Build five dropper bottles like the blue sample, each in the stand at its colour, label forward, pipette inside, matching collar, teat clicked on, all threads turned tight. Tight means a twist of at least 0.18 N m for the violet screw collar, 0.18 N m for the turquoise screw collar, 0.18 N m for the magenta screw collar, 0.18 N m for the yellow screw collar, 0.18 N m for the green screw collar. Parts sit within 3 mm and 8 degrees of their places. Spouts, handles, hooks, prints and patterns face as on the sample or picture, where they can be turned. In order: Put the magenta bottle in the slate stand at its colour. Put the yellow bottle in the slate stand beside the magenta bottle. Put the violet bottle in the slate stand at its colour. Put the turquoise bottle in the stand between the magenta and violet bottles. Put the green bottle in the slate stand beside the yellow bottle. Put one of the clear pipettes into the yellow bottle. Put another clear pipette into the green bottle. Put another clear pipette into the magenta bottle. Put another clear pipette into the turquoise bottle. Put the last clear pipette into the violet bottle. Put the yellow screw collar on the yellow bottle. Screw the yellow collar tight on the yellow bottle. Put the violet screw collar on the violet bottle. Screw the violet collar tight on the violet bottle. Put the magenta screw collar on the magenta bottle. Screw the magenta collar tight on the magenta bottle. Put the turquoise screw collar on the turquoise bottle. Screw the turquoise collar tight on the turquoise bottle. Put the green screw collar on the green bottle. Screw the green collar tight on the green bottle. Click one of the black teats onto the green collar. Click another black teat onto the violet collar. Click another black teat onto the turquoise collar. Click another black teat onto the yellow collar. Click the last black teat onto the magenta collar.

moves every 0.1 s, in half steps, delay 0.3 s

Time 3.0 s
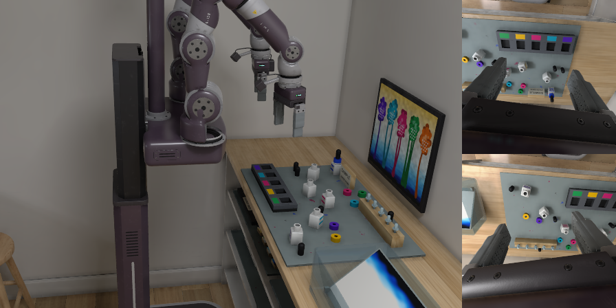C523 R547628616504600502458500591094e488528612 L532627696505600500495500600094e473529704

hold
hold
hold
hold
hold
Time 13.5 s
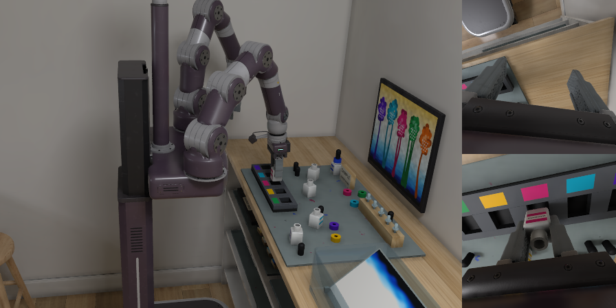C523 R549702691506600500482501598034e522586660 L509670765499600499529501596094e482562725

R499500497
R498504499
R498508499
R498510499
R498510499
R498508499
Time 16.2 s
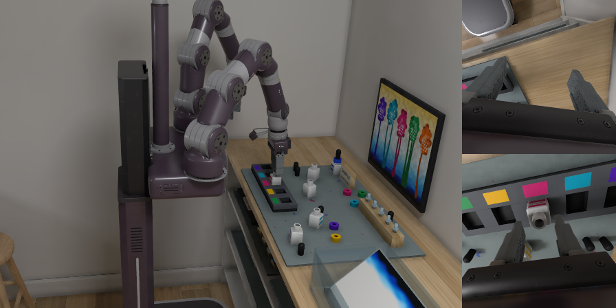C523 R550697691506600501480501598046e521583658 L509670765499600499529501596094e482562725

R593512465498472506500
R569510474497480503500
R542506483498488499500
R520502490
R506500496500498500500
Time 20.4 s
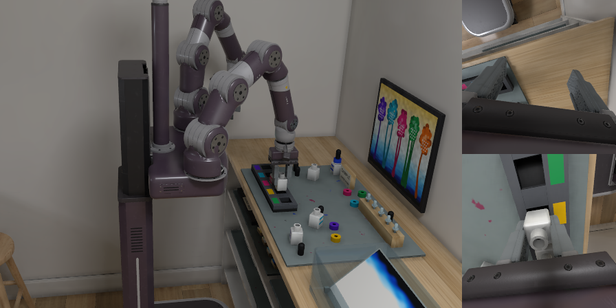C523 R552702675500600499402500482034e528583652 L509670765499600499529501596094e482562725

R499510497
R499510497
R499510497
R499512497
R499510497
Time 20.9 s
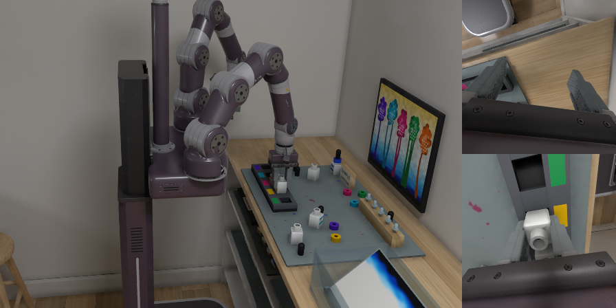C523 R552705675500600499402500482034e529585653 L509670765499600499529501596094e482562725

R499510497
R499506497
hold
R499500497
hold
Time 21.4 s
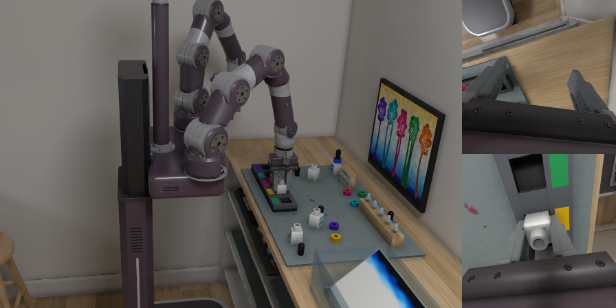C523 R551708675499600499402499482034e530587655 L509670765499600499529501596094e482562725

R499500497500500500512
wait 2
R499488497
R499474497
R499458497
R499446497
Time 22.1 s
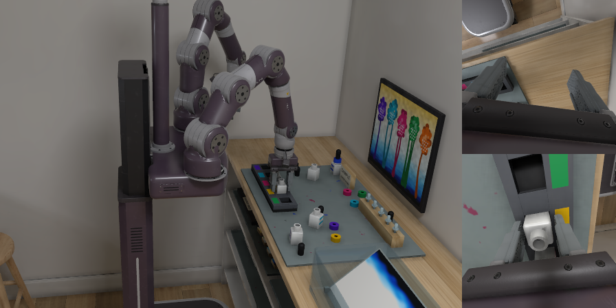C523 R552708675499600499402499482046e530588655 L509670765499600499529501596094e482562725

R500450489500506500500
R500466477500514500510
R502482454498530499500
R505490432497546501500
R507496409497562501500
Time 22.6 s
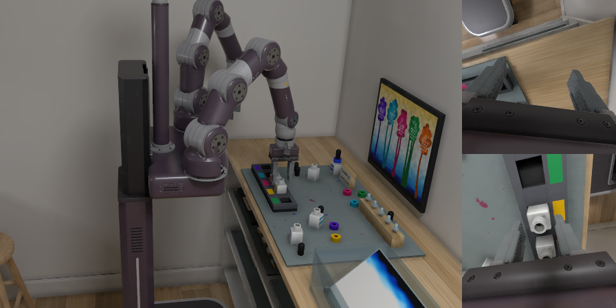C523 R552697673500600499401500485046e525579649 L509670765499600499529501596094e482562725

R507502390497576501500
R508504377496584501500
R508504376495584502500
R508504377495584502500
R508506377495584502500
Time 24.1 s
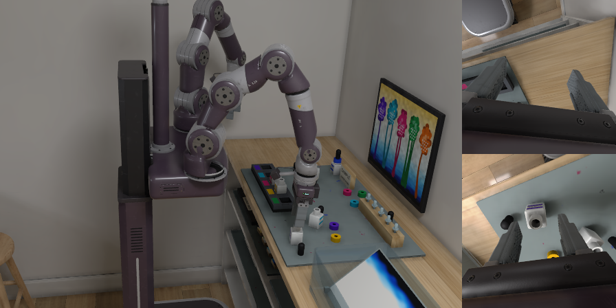C523 R557698603492600501502499600056e534577606 L509670764499600499529501596094e482562725

hold
L498498499
hold
R499498502
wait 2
R498512499500502500500
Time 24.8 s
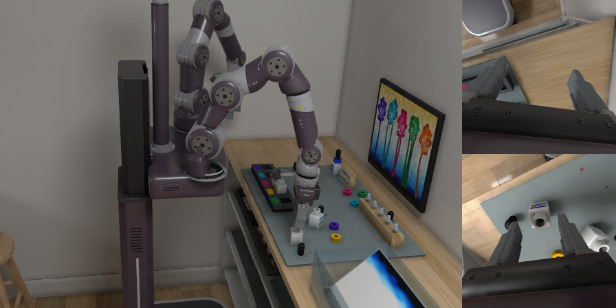C523 R557698602492600500503500600056e534577606 L509670764499600499529501596094e482562725

R498528499500504500500
R498546499
R498554499
R498546499
R498528499
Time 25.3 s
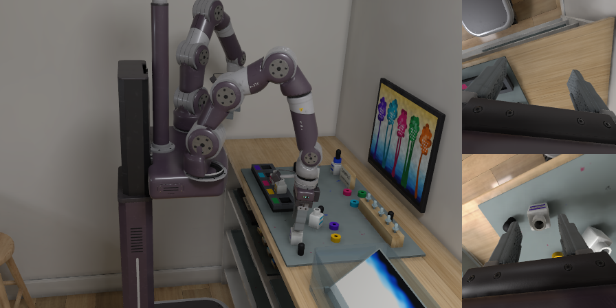C523 R557702603492600500504500600056e538581606 L509670764499600499529501596094e482562725

R497514501
hold
hold
hold
R500498500500502500472
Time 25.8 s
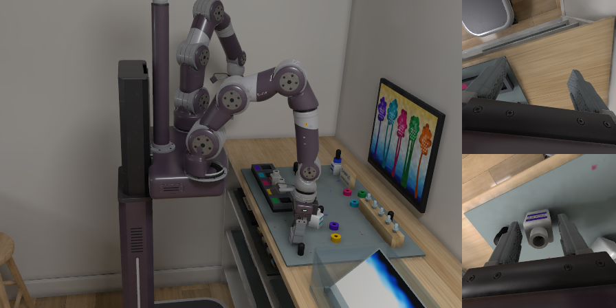C523 R557711603492600500504500600056e543587605 L509670764499600499529501596094e482562725

hold
hold
hold
hold
hold
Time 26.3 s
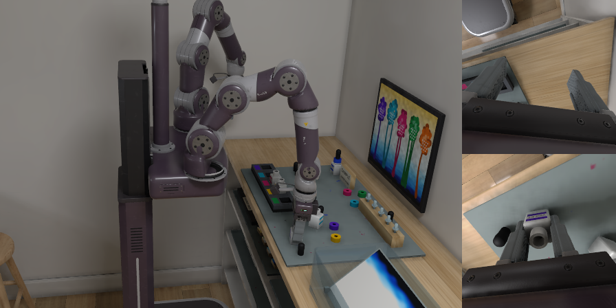C523 R557711603492600501505500600035e543586605 L509670764499600499529501596094e482562725

R499484497500500500490
R498464499
R497438508
R495422520500498500500
R493426550500496500500
R487444584500494500500
R484466609502494501500
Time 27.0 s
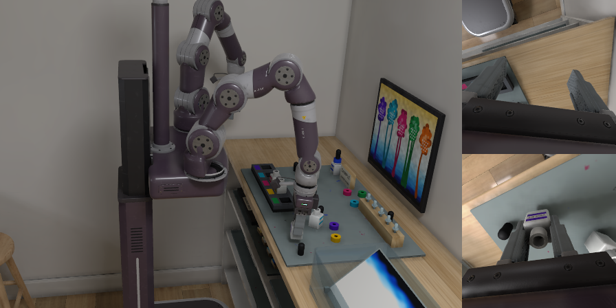C523 R557704603492600500505500600034e538581606 L509670764499600499529501596094e482562725

R484484622502494501500
R485492626502494501500
R484494628504492501500
R483494626504492501500
R483494626504494501500
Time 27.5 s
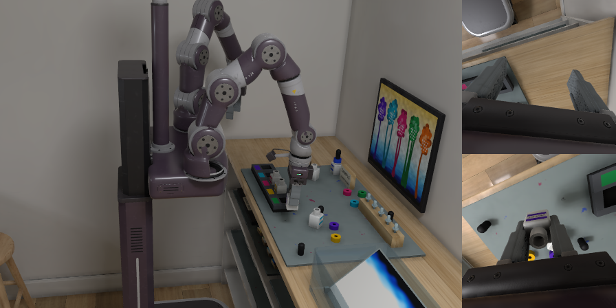C523 R554691628493600498500502600034e527572625 L509670764499600499529501596094e482562725

R482494627504494501500
R482494627504492501500
R483494626502492501500
R482494627502494501500
R485494626504494499500
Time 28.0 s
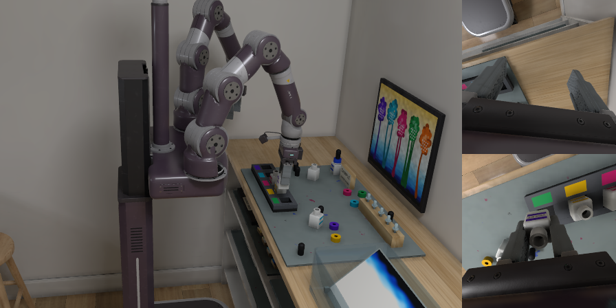C523 R550690661492600498494502600034e523574642 L509670764499600499529501596094e482562725

R483494626504494499500
R483494626502492501500
R482496627502492501500
R483506624502494501500
R484518615504494499500
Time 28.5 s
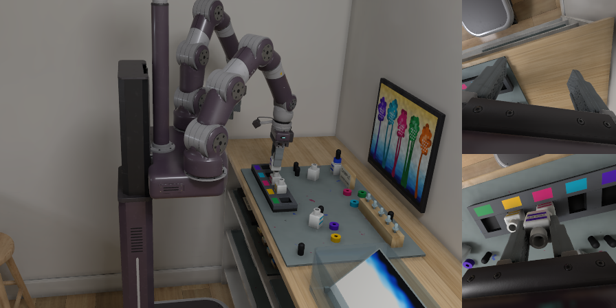C523 R547689691493600498488502599034e521580656 L509670765499600499529501596094e482562725

R487540589
R490558558503496499500
R494558528
R497542508
R498522499
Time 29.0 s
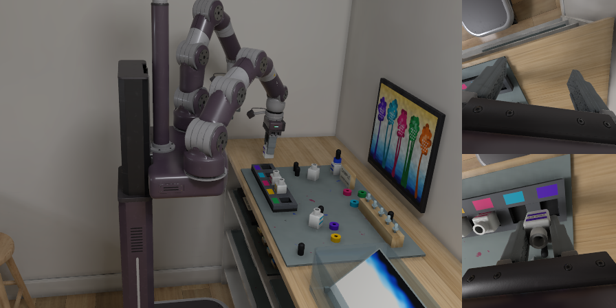C523 R543694722493600497482502598034e520599675 L509670765499600499529501596094e482562725

hold
R498500499
hold
R499500497
R499504497
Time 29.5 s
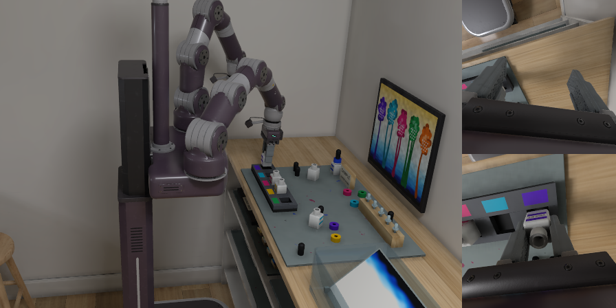C523 R542702725493600498482501598034e520603677 L509670765499600499529501596094e482562725

R499508497
R499510497
R499510497
R499510497
R499508497
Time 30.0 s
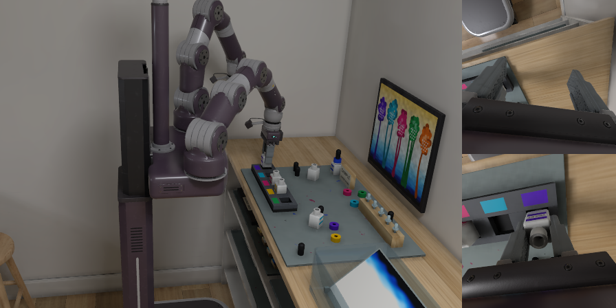C523 R542704725493600498482501598034e521604678 L509670765499600499529501596094e482562725

R499508497
R499510497
R498510499
R498508499
hold
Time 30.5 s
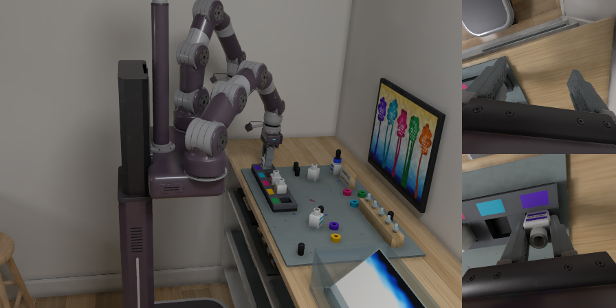C523 R542706725493600498481501598034e521605678 L509670765499600499529501596094e482562725

hold
R499500497500500500512
hold
hold
hold
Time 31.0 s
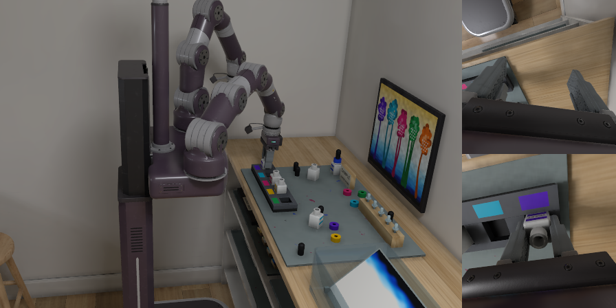C523 R542708725493600498481501598039e521607679 L509670765499600499529501596094e482562725

R501496498
R499484497
R498468499
R498452499
R499442496
R502450482500492500500
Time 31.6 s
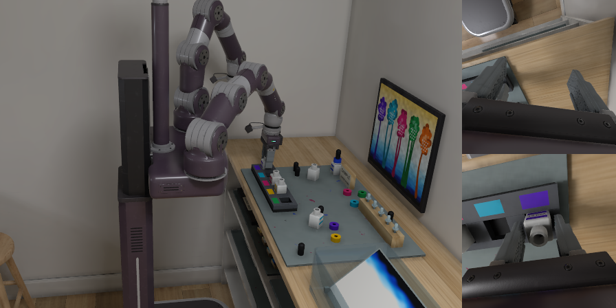C523 R543705725493600498481501598046e521605678 L509670765499600499529501596094e482562725

R510466467500480500510
R519480441500464500500
R528488416500448500500
R534494400501434498500
R538500388501428498500
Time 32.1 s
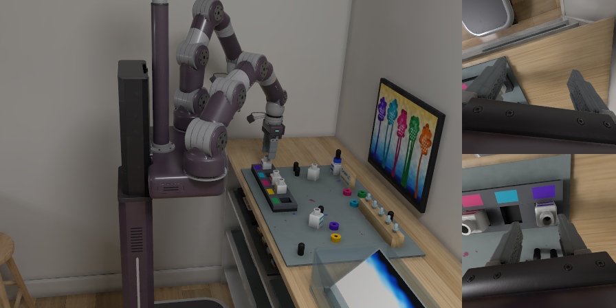C523 R544695720494600498472500596056e520597674 L509670765499600499529501596094e482562725

R540502383501424498500
R541502381501424498500
R540502383501424496500
R540502383501424496500
R538504382499424497500
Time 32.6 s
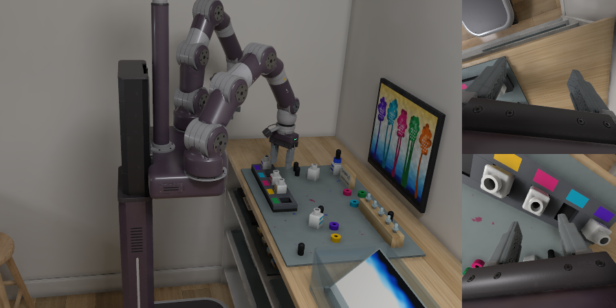C523 R554695693496600497421499561056e525587661 L509670765499600499529502596094e482562725

R540504383499422497500
R540502383501422498500
R539502380500424500500e533488437 Le500502500
R540504383500424500500
R538504386500426500500
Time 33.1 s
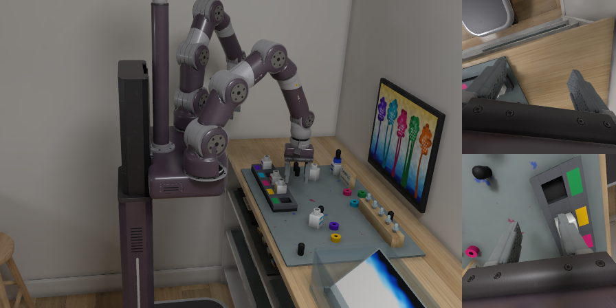C523 R564696663499600498400499496056e531581644 L509670765499600499529502596094e482562725

R534506400500434500500
R528506415501446498500
R520506439499462497500
R511506464498476499500
R504504482498488499500
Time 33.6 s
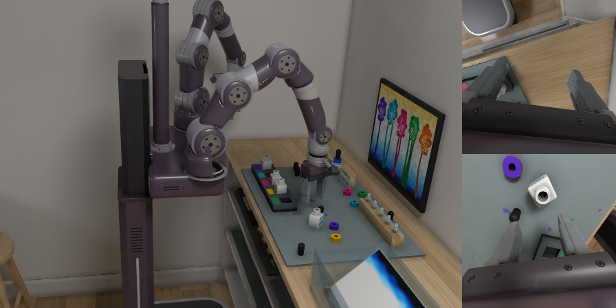C523 R574697635499600500423499436056e538580628 L509670764499600499529501596094e482562725

hold
hold
hold
R499504497500494500500
R499510497500486500500
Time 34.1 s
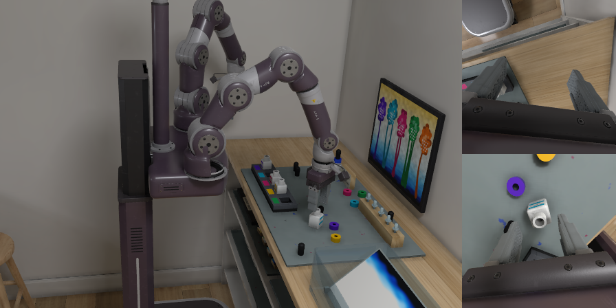C523 R576698628499600500434499425056e541581622 L509670764499600499529501596094e482562725

R499520497500484500500
R499530497500484500500
R498542499
R496548499
R498538499
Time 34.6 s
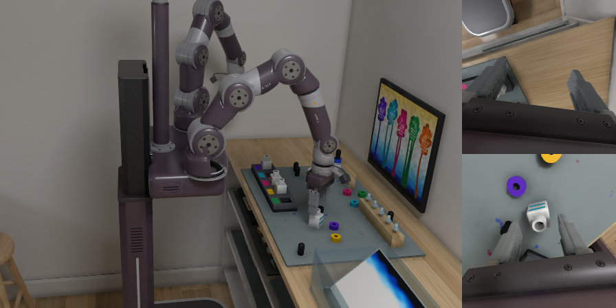C523 R576703628499600500442499418056e543584623 L509670764499600499529501596094e482562725

R498522499
R498510499
hold
hold
R498498499501500498472
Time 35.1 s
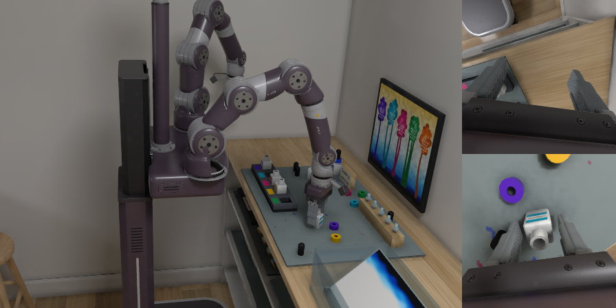C523 R576711628499600500443499418056e548590623 L509670764499600499529501596094e482562725

hold
hold
hold
R501500498
hold
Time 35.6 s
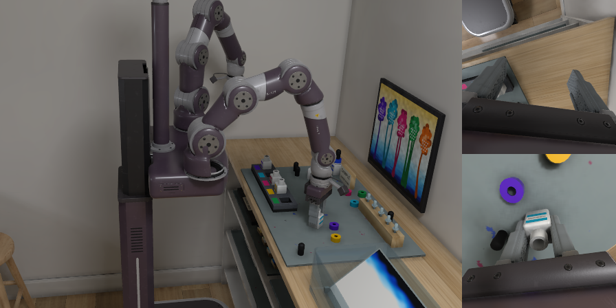C523 R576711628500600500443500418035e547590623 L509670764499600499529501596094e482562725

R501500498500500500490
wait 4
R499486497
R498468499
R496444505500504500500
R492428512500510500500
R483430534500530500500
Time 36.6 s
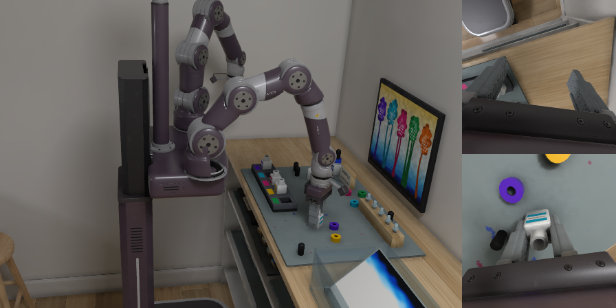C523 R576710628499600500443500418034e547590623 L509670764499600499529501596094e482562725

R477442560499550502500
R467462586501572503500
R459476602502586501500
R456486612502592501500
R455488615502596501500
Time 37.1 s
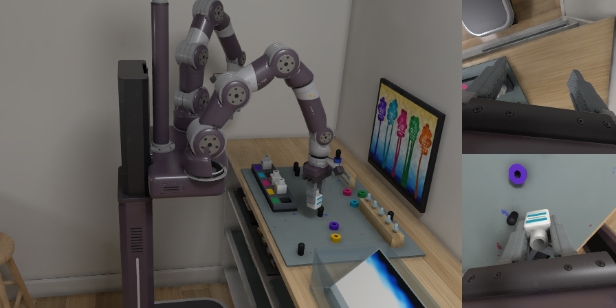C523 R573694637500600499423499436034e535578629 L509670764499600499529501596094e482562725

R453490615504596501500
R453490613504596501500
R453492613502596501500
R455492615502598501500
R455492614504596501500
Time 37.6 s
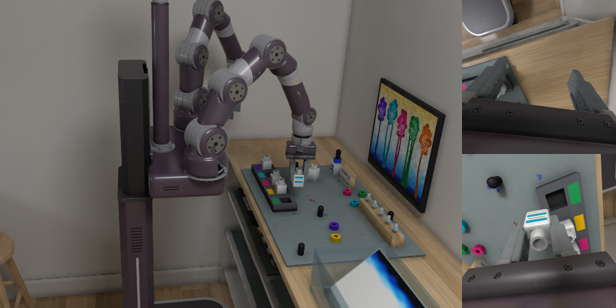C523 R562690666500600499401500516034e527577644 L509670765499600499529501596094e482562725

R454494611504594501500
R457506602502588501500
R464522589502576501500
R473544563502554501500
R485558537503532499500
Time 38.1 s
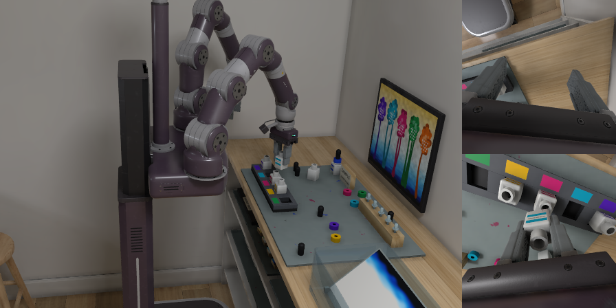C523 R550689696500600498449501586034e520582660 L509670765499600499529501596094e482562725

R492554516503516499500
R497540503
R498520499
R499506497
hold
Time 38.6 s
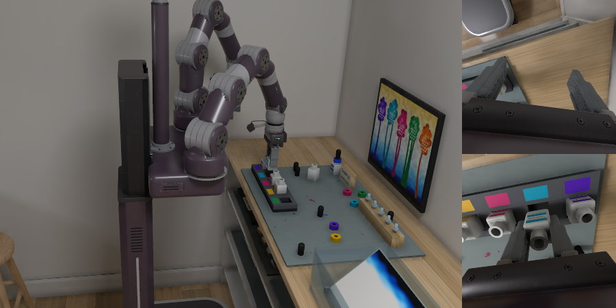C523 R546701708500600498482501598034e521592669 L509670765499600499529501596094e482562725

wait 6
R499500497
R499504497
R499508497
R499510497
R499510497
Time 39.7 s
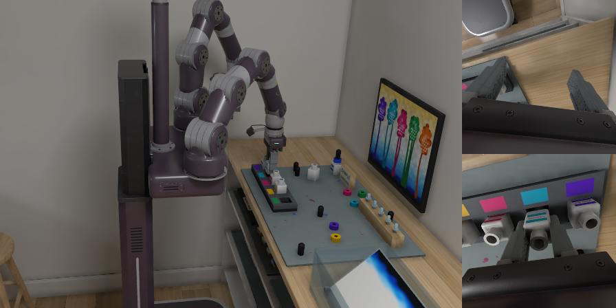C523 R546702708500600499482501598034e521593669 L509670765499600499529501596094e482562725

R499510497
R499510497
R497510497
R496510499
R498510499
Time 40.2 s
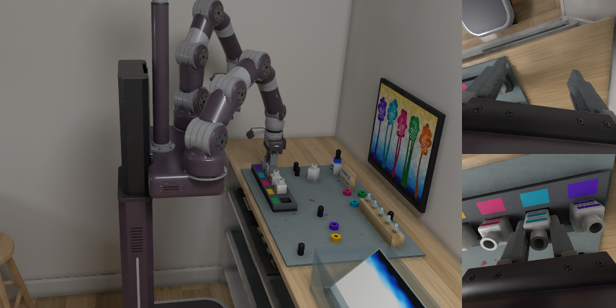C523 R546705708500600499482501598034e522595670 L509670765499600499529501596094e482562725

R501506498
R499502497
hold
hold
R499500497500500500512
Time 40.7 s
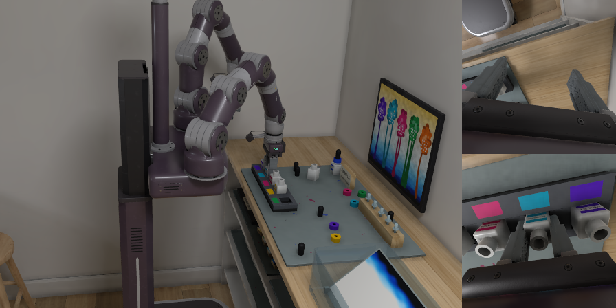C523 R545708708500600499482501598034e522597671 L509670765499600499529501596094e482562725

hold
hold
hold
R498492499
R498478499
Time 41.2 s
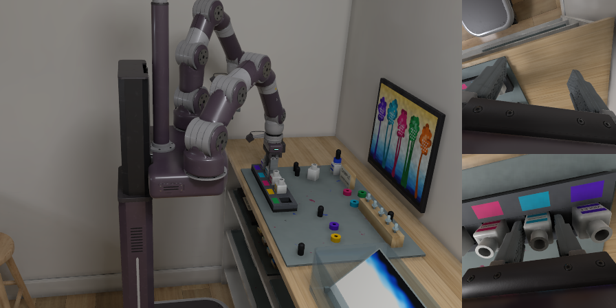C523 R545708708500600499482501598046e522597671 L509670765499600499529501596094e482562725

R499458497 L499494497
R499428497 L502480494
R499400497 L512470490
R499384497 L534470476501504498500
R500386489 L558478461501508498462
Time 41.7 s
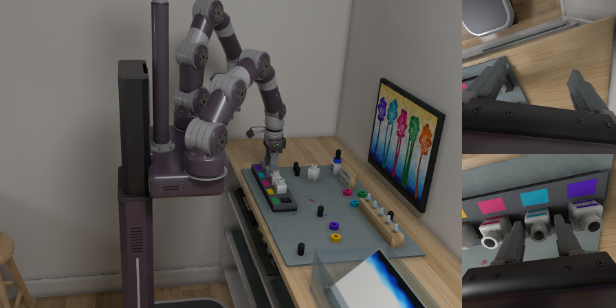C523 R545702708500600499482501598046e521594670 L509670765499600499529502596094e482562725

R502402471499498502500 L582500449500510500500
R505426444499496502500 L596520439500510500500
R508450412 L604530435500510500500
R511474387500496500500 L602532434499512497500
R511488374500494500500 L599534436499512497500
